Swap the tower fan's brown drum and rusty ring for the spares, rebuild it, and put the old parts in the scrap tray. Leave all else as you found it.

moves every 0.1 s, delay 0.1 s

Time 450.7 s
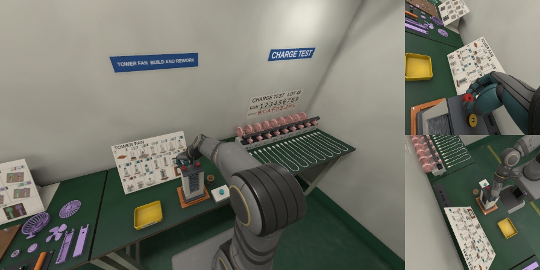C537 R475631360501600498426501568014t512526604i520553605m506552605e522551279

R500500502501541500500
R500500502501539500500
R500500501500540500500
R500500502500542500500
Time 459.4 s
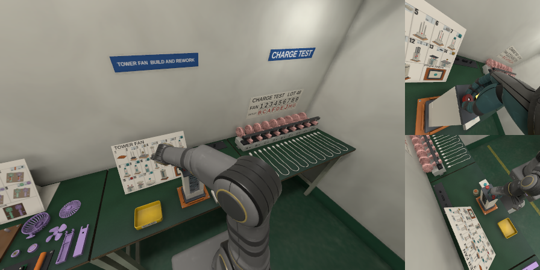C537 R475631361499600499556501583014t513525605i520550605m506552605e516552285

R502500500500567499500
R502500500500567499500
R501500499500564499500
R501500499500545499500
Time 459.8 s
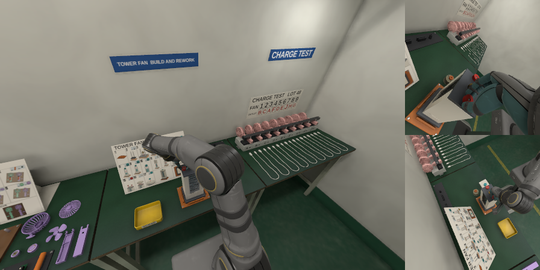C537 R475631361500600500600500507014t512525605i520550605m506552606e505562305

hold
hold
Rt501509497i499498499m499495498
R501499500t501510497i499497499m499494498
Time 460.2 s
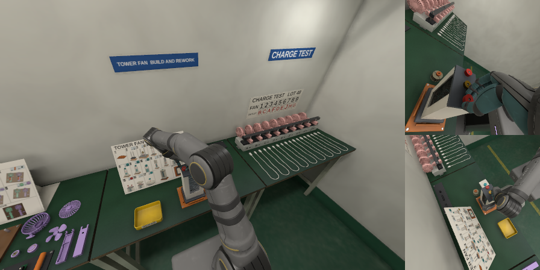C537 R475631360500600500599500487014t513525605i520550605m506552606e503565308

Rt501508497i500497499m500495498
R501499500500498500500t500503500i500499500m500498500
R501499500500496500500t500499500i501500500m501500500
R501499500500494500500t500499500i500501500m500501500
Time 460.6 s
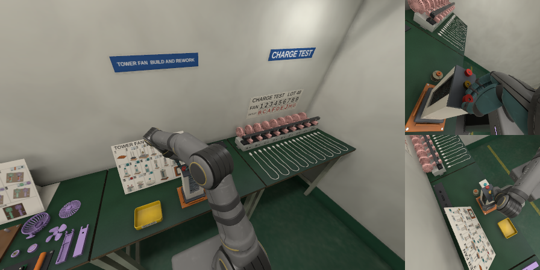C537 R475631361500600500599500489016t513523605i520551605m506552606e503564307

R501499500500490500500t500499500i500502500m500502500
R501498501500472501500t500498500i499503500m500503500
R500497501500453501500t500495500i500506500m500507500
R500497500500439500500i500506500m500506499
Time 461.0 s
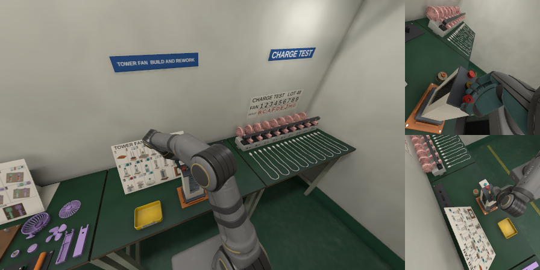C537 R475631361500600500600500509020t513521605i520553605m506555606e504563305

R500498500500434500500t500498499
R501499500500433500500
R501499500500433500500t500501500i500501500
R500499500500433500500
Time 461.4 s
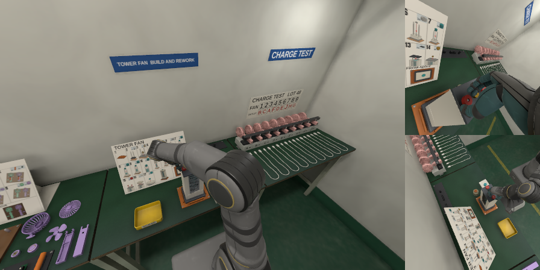C537 R475630361500600499555501583028t513518604i520559605m506560605e515553287

R500500500500434501500i500501500
R500500500500442501500
R501499501501450501500
R500498502501457501500
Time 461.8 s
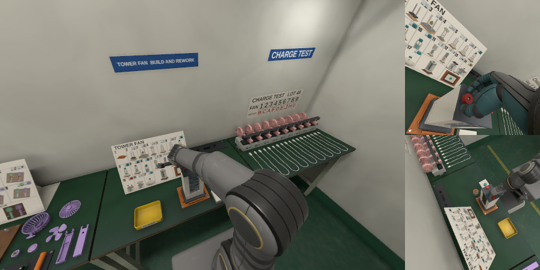C537 R475630360501600499486501599028t513519604i520560605m506560605e521551276

R500499502500459501500
R501499502500460501500
R501499502500460501500
R500499502500457501500
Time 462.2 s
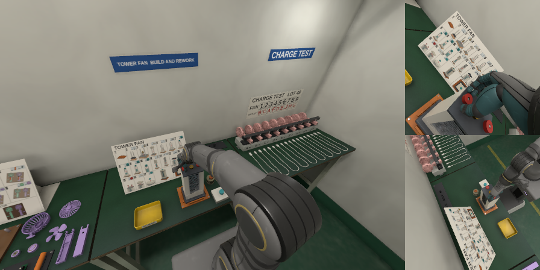C537 R475630360501600499447502585028t513519605i520560605m506560605e522551276

R499499501501450501500
R499499501501443501500
R499499501501438502500
R500499501500434502500
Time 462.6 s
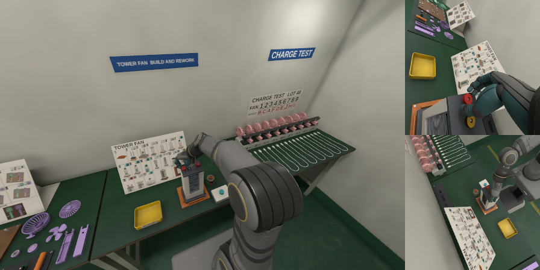C537 R475630360501600500408501540028t513519605i520560605m506560605e521552283

R500500500499432501500
R501500500499432500500
R501501500499432500500
R502502500499432500500
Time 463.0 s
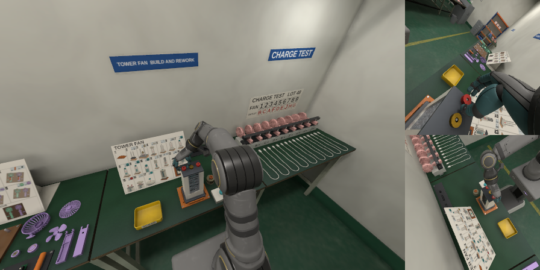C537 R475630360500600500412500452028t513519605i520560605m506560605e513559303

R502503500499432500500
R501503500499438500500e479527529
R501501500499458500500
R500500500500479500500
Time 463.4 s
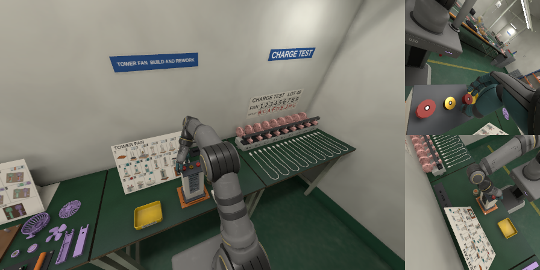C537 R475631360500600500462500408028t513519605i520560605m506560605e508566313

R501500500
hold
hold
Rt500503500i500498500m499497500
Rt500505500i500496500m499495500
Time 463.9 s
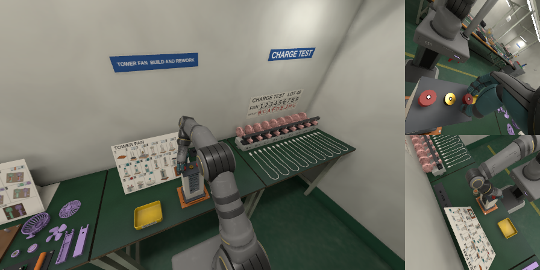C537 R475631360500600500472500404028t513519605i520560605m506560605e506568315

hold
Rt500505500i500496500m500495500
Rt500504500i500496500m500495500
Rt500499500i500496500m500495500
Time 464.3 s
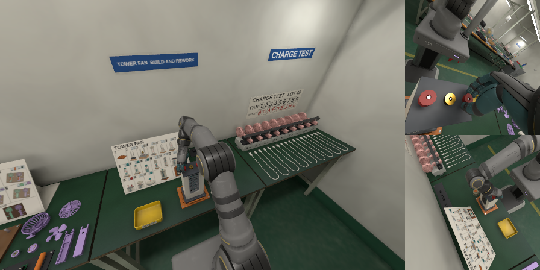C537 R475631360500600500472500404018t513524605i520555605m505554605e506568315

Ri500496500m501500500
Ri500496501m500501500
Ri500496500
Rt500505499i499499499m500497499
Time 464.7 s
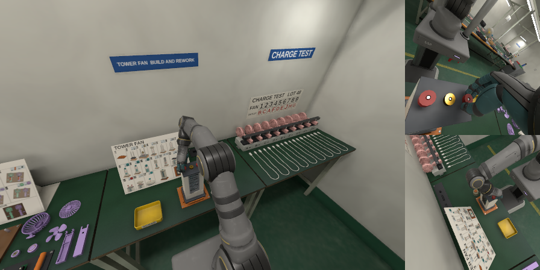C537 R475631360500600500472500404016t513524604i520551605m505553605e506568315

Rt500509498i499498498m500495498
Rt500507499
R500499501500501500500
R500499501500506500500t500507498i499496499m500495499
R500499501500516500500t500509497m500495498
R500500500500534500500
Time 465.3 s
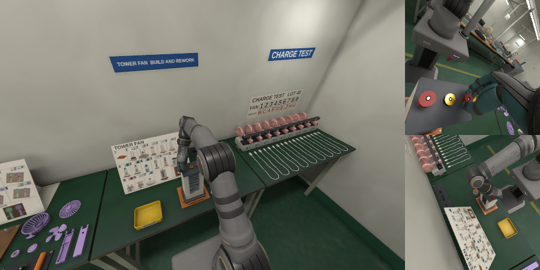C537 R475631360500600500465500406014t513525604i520551605m506553605e507568314

R500500500500551500500
R500499500500562500500
R500499501500566500500
R500499501500567500500t501510498i500496499m499494498
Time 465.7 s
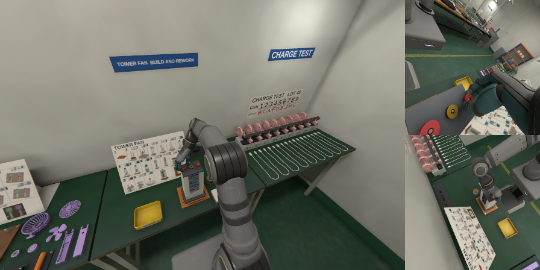C537 R475631360501600500415501448014t513525604i520551605m506552605e513560305

R500499501500567501500t501511497i499495498
R501499501500567500500t501513496m499493497
R501499501500566500500i499495498
R501499502500562500500
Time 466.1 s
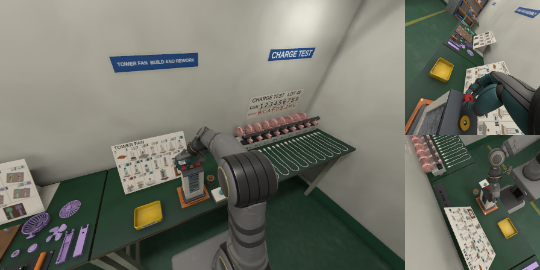C537 R475631360501600499403501526014t513525604i520551605m505552605e519553288

R501500501500557500500
R501500501501550500500
R501499501501545500500
R500499502501540500500
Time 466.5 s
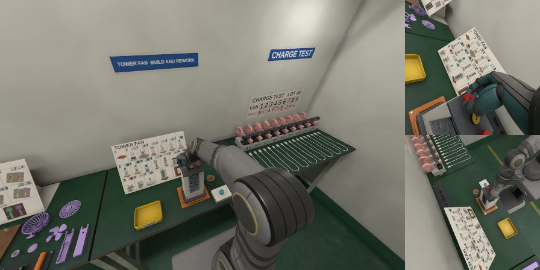C537 R475631360500600499433501574013t513526604i520551605m505553605e522551279

R500499502501539500500
R500500502500540499500t502509498m500493498
R501499502500543499500t501507498i499496499m500495498
R501499502501546500500i499495499m500494498
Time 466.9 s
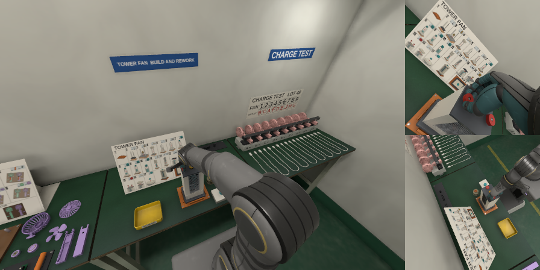C537 R475631360500600498481502598014t513526604i520551605m505552605e521551276

R501499502501553500500t501510498
R501499502501560499500t501511497i499494498m500493497
R501499502501566499500t502512497
R501499502501567499500
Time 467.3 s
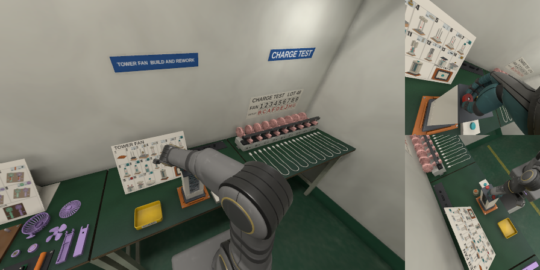C537 R475631361500600499547501588013t513525604i520551605m505552605e516552286

R502500501501568499500
R502500501500568500500t502513496
R502500500500568500500
R501500500500564500500
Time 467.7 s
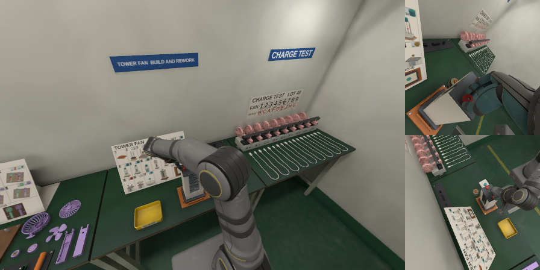C537 R475631361499600500596501526013t513525604i520550605m505552605e506559301

R501500500499545499500
hold
hold
hold
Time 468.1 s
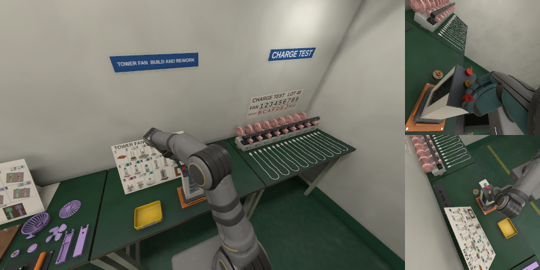C537 R475631360501600500599499487013t512525604i520550605m505552605e502565307

hold
R501499500500498501500t501507498i499498499m500497499
R501499500500496501500t499500500i500499500m500499500
R501499500500494501500t500499500i500501500m500501500
R501498501500489500500t500499500i500502500m500502500
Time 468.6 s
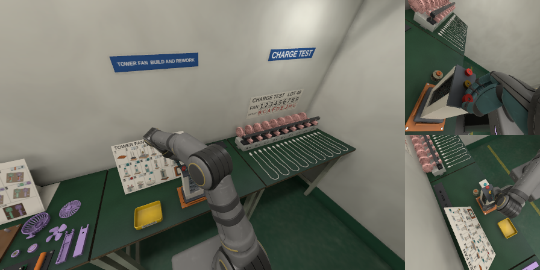C537 R475631360500600500599500490015t512524605i520551605m505552605e503564307

R501498501500472500500t500499500i500503500m500503500
R501497501500453500500t500498500i500503500m500503500
R501498500500439501500t500495500i500506500m500505500
R500498500500434501500
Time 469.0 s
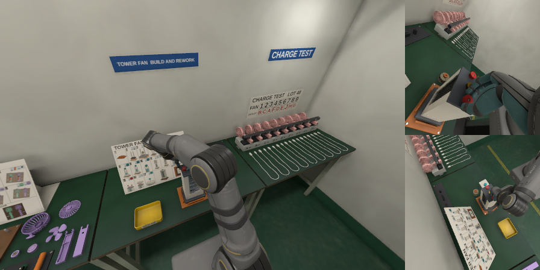C537 R475631361500600500596500527021t513521605i520554605m505555605e507558299

R500499500500433500500
R500499500500433500500t501500500i500502501
R500499500500433500500t500501500m501501500
R500500499500434501500t500501500
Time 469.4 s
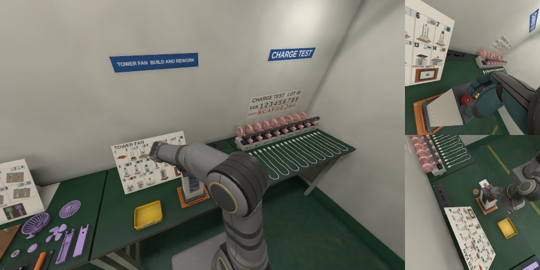C537 R475630361500600499556501583028t512518605i520559605m505559605e514553287

R501499500500441501500
R501499501501450501500
R500498502501457501500
R500499502500460501500
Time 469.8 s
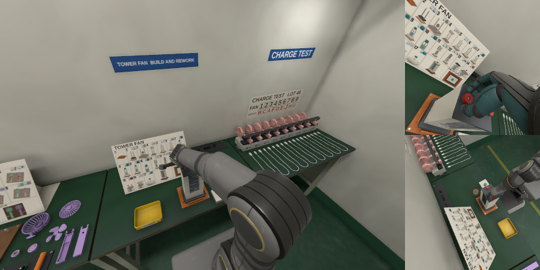C537 R475631360501600499480501598028t513519605i520559606m506559605e521551275

R501499502500460501500
R501499502500460501500
R500499501500457501500
R499499501500450501500
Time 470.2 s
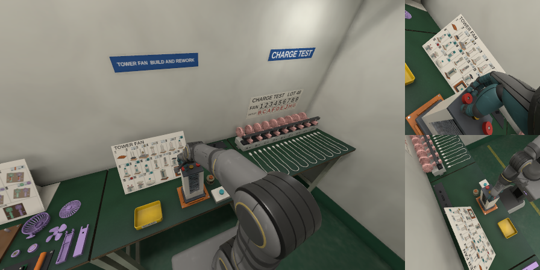C537 R475630360501600499437502578028t513519605i520559606m506559605e523551278

R499499501501443502500
R499499501501437502500
R499499501500434502500
R500500501500432501500
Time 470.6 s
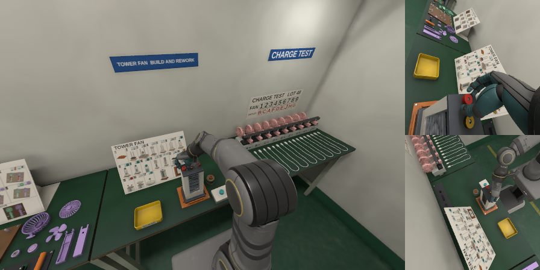C537 R475630360501600500405501531028t513519605i520559606m506560605e519552286

R501500500499432501500
R502501500499432500500
R502502500499432500500
R502503500500433500500
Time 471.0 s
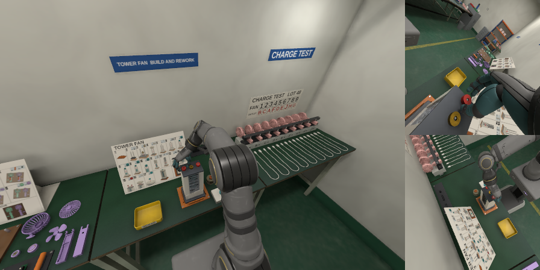C537 R475630360500600500412500452028t513519605i520559606m506560605e513559303

R501503500499438500500
R500501500499458500500
R500500500499479500500
hold
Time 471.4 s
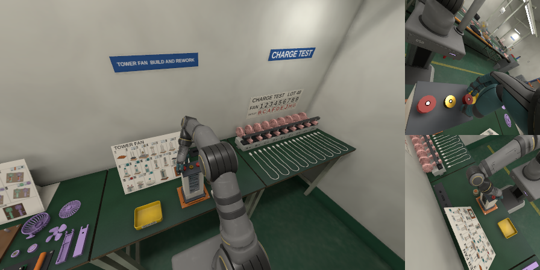C537 R475631360500600499469499405028t513519605i520559606m506560605e507568315

R501500500
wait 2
Rt500501500i500498500m500499500
Rt500506500i500493500m500495500
hold
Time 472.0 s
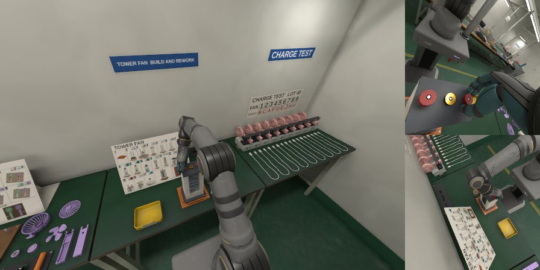C537 R475631360500600499472499404027t513519605i520559606m506559605e507569315

Rt500505500i499493500m500495500
Rt500505500i499493500m500495500
Rt500499500i500498499m500495500
Rt500502500i500496499m500499500
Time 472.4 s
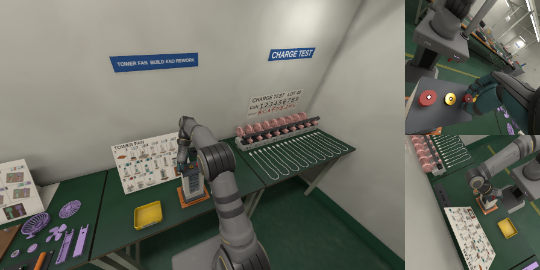C537 R475631360500600499472499404016t512523605i520551606m506553606e507569315

Rt501508498i499494498m499498499
Rt501514496i499492498m499496498
Rt501512497i499493498
Rt501512497i498492498m500495498
R500500500500503500500
R500500500500509500500
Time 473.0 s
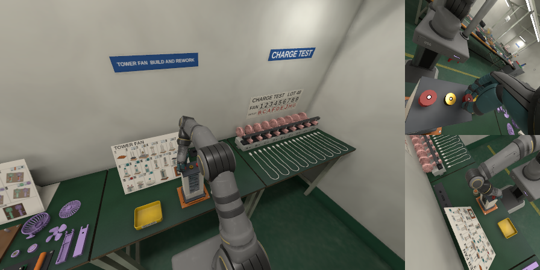C537 R475631360500600499471499404014t512525605i521550606m505552605e507569315

R500500500500524500500
R500500500500543500500t502513496e510482480
R500499500500558500500
R500499501500565500500m500495498
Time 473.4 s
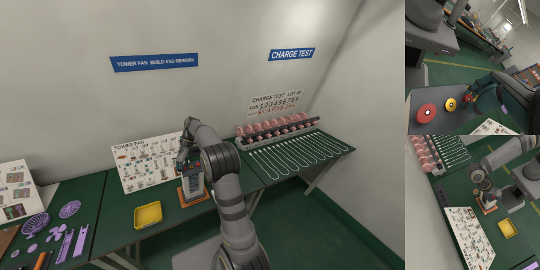C537 R475631360500600500441500419013t512525605i520550606m505552605e509566312

R500500501500567500500t502515496i498492497
R500500501500567500500t502516495i498491496m500494497
R500500501500567500500
R500500502500567500500i498491497
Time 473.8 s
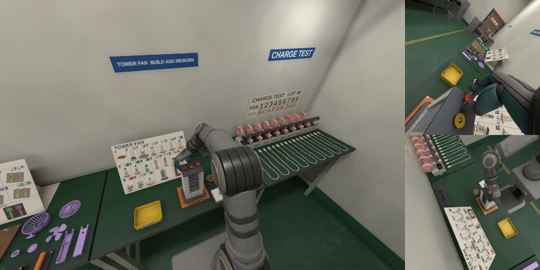C537 R475631360500600499400500496013t512525605i520550606m506552605e516555294

R501499502500564500500t503515495
R501500502500559499500
R501500501500554499500
R501500501501548500500
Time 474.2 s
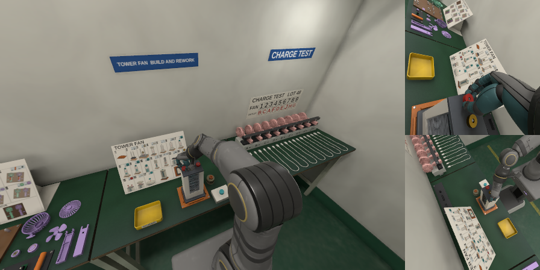C537 R475631360501600499419501558013t512526604i520551606m506552605e521552283

R501499501501542500500
R501499502501539500500
R501500502500539500500
R501500502501541499500
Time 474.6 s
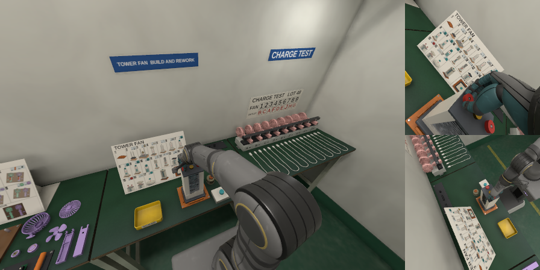C537 R475631360500600499463501593013t513526604i520551606m506553605e522551276

R501500502501543499500
R501500502501547499500
R502499502501555499500
R502499502500562499500
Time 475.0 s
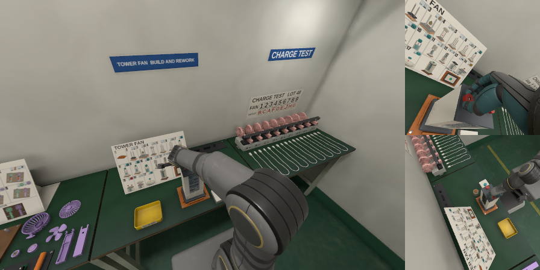C537 R475631360499600499518501598013t513526604i520551606m506553605e519551280

R502499502500566499500
R502500502500568499500
R502500501501568499500
R501500500500567499500
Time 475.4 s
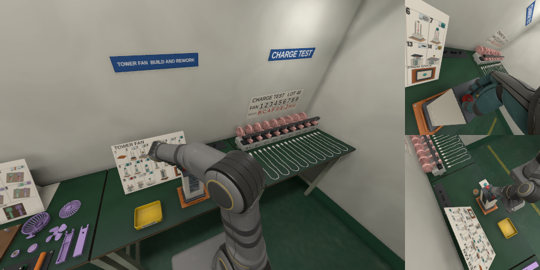C537 R475631361499600499583501555013t513525604i520550606m506552605e510556295

R501500500500567499500
R501500500499557499500
R501499500500536499500
hold
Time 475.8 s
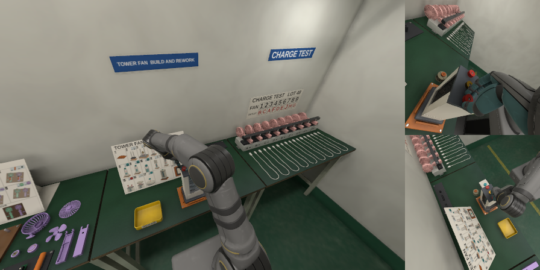C537 R475631360500600500600500494013t512525604i520550606m506552605e503563305

R501499500500504500500t502513497m499495499
Rt502511497i499492497m500496499
hold
R501500500500499500500t501506499i499496499m500498499
R501500500500497500500t500501500i499500500m499500500
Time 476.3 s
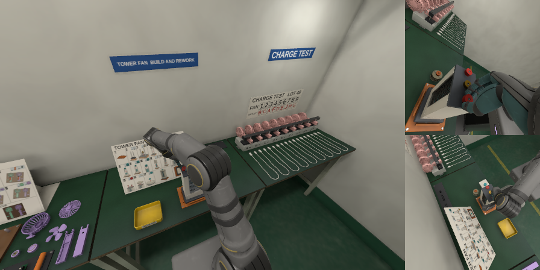C537 R475631360500600500599500487013t513524605i521549606m506552605e501564307

R501499500500495500500t500499500i499501500m500501500
R501499500500493501500t500499500i500502500m500502500
R501498501500483501500t500499500i500502500m500503500
R501497501500464500500t500498500i500503500m500503500
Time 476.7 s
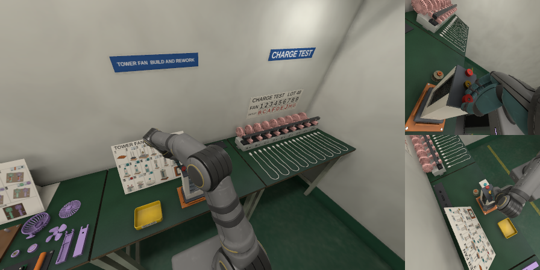C537 R475631360500600500600500493018t512522605i520552606m505553605e502563305

R500497501500447500500t500494499i499509499m500506500
R500498500500436500500t500495499
R500499500500433500500t500498500i500505500
R501499500500433500500t500501500i500501500
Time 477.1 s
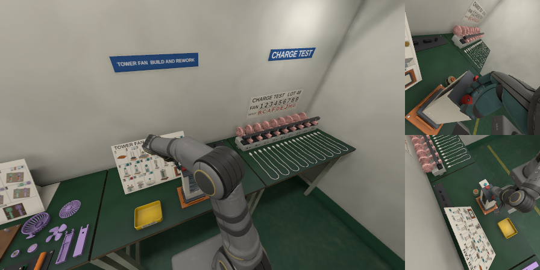C537 R475631361500600499585501553029t512518604i520560605m505559605e510555293

R500499500500433500500
R500499500500433501500
R500500500500437501500
R501499500500445501500
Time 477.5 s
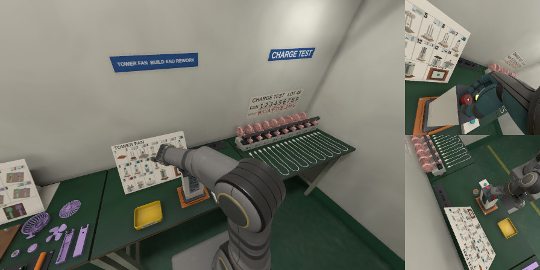C537 R475631361500600499530501595028t512519604i520560605m505560605e517552282

R501499501501453501500
R500498502501458501500
R500499502500460501500
R501499502500461501500
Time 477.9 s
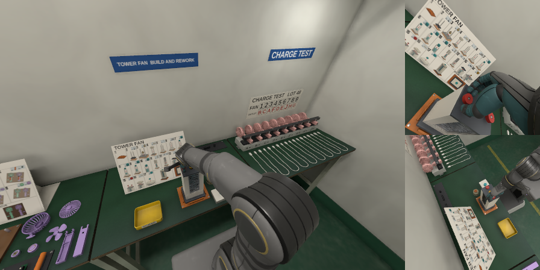C537 R475631360501600499469501595028t512519604i520560605m505560605e522551275

R501499502500461501500
R500499502500456501500
R499499501500449501500
R499499501501441501500
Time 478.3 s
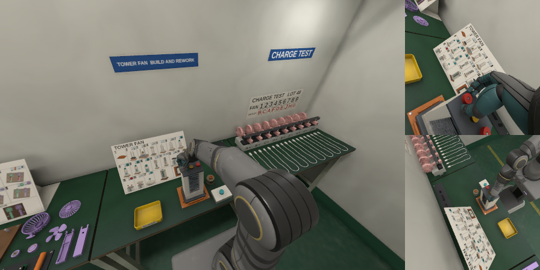C537 R475631360501600499429502570028t512519604i520560605m505560605e523551279

R499499501501436502500
R500499501500433502500
R500500500500432501500
R501501500499432501500
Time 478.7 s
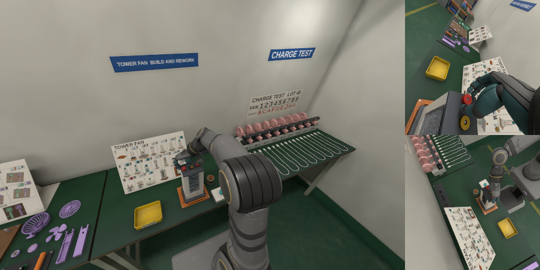C537 R475630360500600500400500495028t512519604i520560605m505560605e515555296

R501502500499432500500
R502502500499432500500
R502502500499433500500
R501502500499443500500
